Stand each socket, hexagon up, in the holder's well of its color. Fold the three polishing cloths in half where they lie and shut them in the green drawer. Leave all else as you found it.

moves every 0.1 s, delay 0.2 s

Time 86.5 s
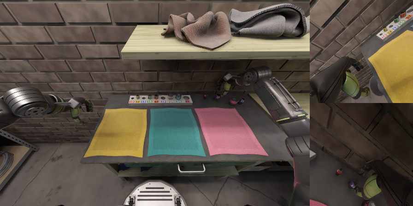C545 R603602376500600508499491600040t515519624i524575626m506574626r490540566l478539559e618578276 L419597323500600500501500400060t515491624i524416625m506416625r490460566l478461560e368553240 E500545

R500510499
R500510499501501500500
R500509499
R501508499500500500500
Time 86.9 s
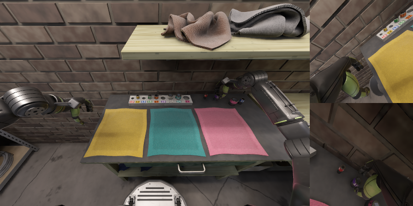C545 R603607376500600509499491600040t515519624i524575626m506574626r490540566l478539559e618580275 L419597323500600500501500400060t515491624i524416625m506416625r490460566l478461560e368553240 E500545

R501505499
hold
hold
hold
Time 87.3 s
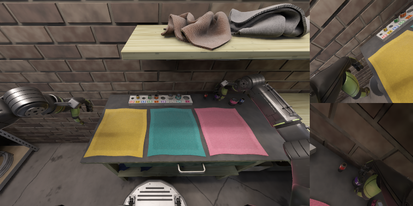C545 R603611376500600509499491600040t515519624i524575626m506574626r490540566l478539559e618581274 L419597323500600500501500400060t515491624i524416625m506416625r490460566l478461560e368553240 E500545

Rt500506500i500494500m500494500
hold
Ri500494500m500494500
Rt500504500i500494500m500494500
Rt500504500i500494500m500494500
Rt500504500i500494500m500494500
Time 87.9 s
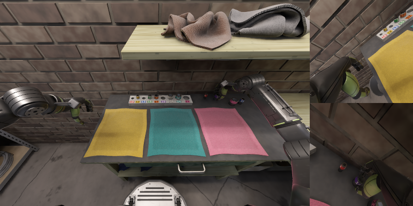C545 R603611376500600509499491600029t515524624i524569626m506569626r490540566l478539559e618581274 L419597323500600500501500400060t515491624i524416625m506416625r490460566l478461560e368553240 E500545

Rt499500500i500498499m500499499
Rt500506498i499496498m500497498r500500499
Rt501513496i499494498m500494497r500500497l501500498
Rt502519495i499491498m500492497
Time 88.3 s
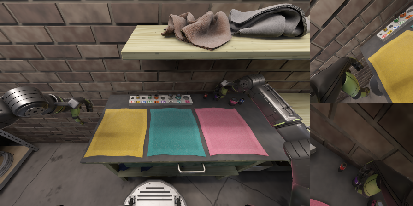C545 R603610376500600509499491600023t515526625i524564626m506564626r490540566l478539559e618581274 L419597323500600500501500400060t515491624i524416625m506416625r490460566l478461560e368553240 E500545

Rt502517495r500500497l501501497
Rr500500497
Rm499492497l500500498
Ri498490497r500500497l500500498
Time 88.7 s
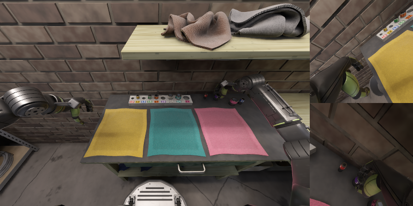C545 R603611376500600509499491600021t515528624i524564626m507563625r490540563l479539557e618581274 L419597323500600500501500400060t515491624i524416625m506416625r490460566l478461560e368553240 E500545

hold
Rr500501497l500501498
hold
R499495499r500501498l500501498
